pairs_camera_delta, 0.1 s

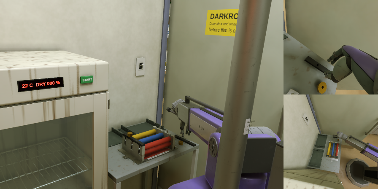R 263 235 1477, -8 95 31, 77 -14 63, 28, tips 15 26 122, 23 68 123, 6 69 123, -9 31 79, -18 32 70. Base. Camera 652, 5 -96 -26

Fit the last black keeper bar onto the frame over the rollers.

position x=-2 y=+19 z=+6 rotation rx=-0.6 ry=+0.0 rz=-0.1 grip=+1 thumb thumb_x=+0 thumb_y=+0 thumb_z=+0 index index_x=+0 index_y=+0 index_z=+0 middle middle_x=+0 middle_y=-1 middle_z=+1 ring ring_x=+0 ring_y=+0 ring_z=+0 little little_x=+0 little_y=+0 little_z=+1 | base forward=+0 left=+0 turn_left=+0.0
